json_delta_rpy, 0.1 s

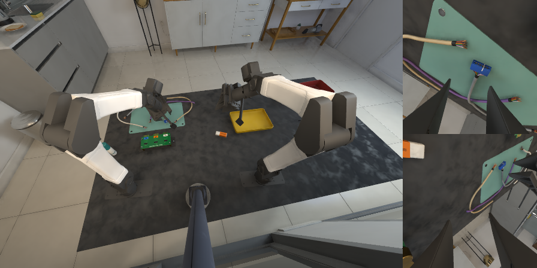R 364 -139 146, 37 64 -68, -23 77 60, 52. L 419 150 60, 54 -1 -84, -41 87 -28, 52. Camera -90 -6 633, 55 -5 -83, -8 -100 0

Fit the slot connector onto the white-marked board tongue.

{"left": {"position": {"x": 0.3, "y": -1.2, "z": -3.6}, "rotation": {"roll": 3.9, "pitch": 0.0, "yaw": -0.5}}}
